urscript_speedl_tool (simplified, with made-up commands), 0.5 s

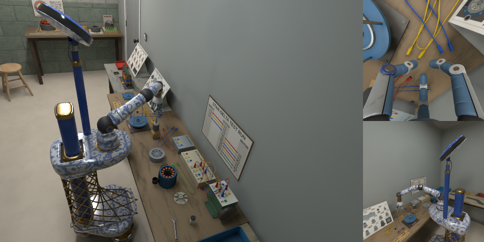R -80 1191 1743, 0 100 0, 89 0 46, 30, tips 0 -23 146, 20 11 146, -20 11 147. Base. Camera 1302, 7 59 80, 99 -11 0

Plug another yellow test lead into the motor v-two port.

speedl(in_tool([-0.002, -0.001, 0.036, 0.00, 0.00, 0.00]), a=5)
rq_move(202)
set_thumb([0.000, 0.000, 0.000])
set_index([0.000, 0.000, 0.000])
set_middle([0.000, 0.000, 0.000])
set_base([0.000, 0.000, 0.000])
